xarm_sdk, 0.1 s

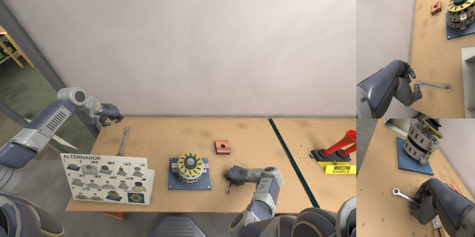R 350 -292 0, -6 8 -100, 54 84 3, 1, tips 17 35 107, 19 55 108, 6 45 62, -10 43 56, -22 42 50. L 547 330 273, -1 25 -97, -58 79 21, 8, tips 18 -31 106, 18 -64 108, 6 -44 74, -10 -41 66, -22 -39 60. Base. Head 0 50. Camera 111 1 838, 64 0 -77, 0 -100 0
right.set_servo_cartesian([349.7, -291.9, -0.4, 178.2, -5.3, 147.6])
right.set_gripper_position(6)
right.move_thumb(17.3, 34.6, 106.5)
right.move_index(18.6, 55.2, 108.5)
right.move_middle(6.5, 45.4, 62.2)
right.move_ring(-9.9, 43.4, 55.9)
right.move_little(-22.3, 42.0, 50.4)
left.set_servo_cartesian([546.6, 330.0, 273.0, 167.8, 7.9, -145.5])
left.set_gripper_position(68)
left.move_thumb(17.8, -31.0, 106.0)
left.move_index(17.7, -63.7, 108.2)
left.move_middle(6.3, -43.6, 73.8)
left.move_ring(-9.8, -40.6, 65.6)
left.move_little(-21.5, -38.7, 59.6)
base.move(0.0, 0.0, 0.0)
head.move(0.1, 49.9)

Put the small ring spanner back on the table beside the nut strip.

right.set_servo_cartesian([349.6, -291.6, -0.6, 178.1, -5.3, 147.6])
right.set_gripper_position(24)
right.move_thumb(17.3, 32.6, 106.5)
right.move_index(18.6, 56.2, 107.5)
right.move_ring(-10.0, 43.6, 55.8)
right.move_little(-21.9, 42.1, 50.3)
left.set_servo_cartesian([546.5, 330.0, 273.1, 167.8, 7.9, -145.5])
left.move_thumb(17.7, -30.8, 106.0)
left.move_index(17.7, -63.4, 108.1)
left.move_middle(6.2, -43.9, 73.7)
left.move_ring(-9.8, -40.6, 65.2)
left.move_little(-21.3, -38.7, 59.6)
base.move(0.0, 0.1, 0.0)
